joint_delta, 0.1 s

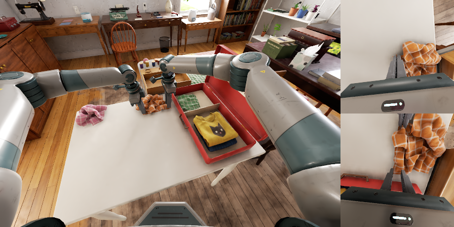R joints 90 5 -106 63 -82 75 -51, 709 14 31, -1 1 -100, 95 30 0, 27. L joints 85 35 -98 92 88 -71 -28, 659 161 18, 5 -14 -99, 100 9 3, 2. Torso joints 642. Base. Head 0 48. Camera 135 2 585, 67 0 -75, 0 -100 0

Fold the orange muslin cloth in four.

R488495493493490492497500 L498504503502501505494498 B500500500
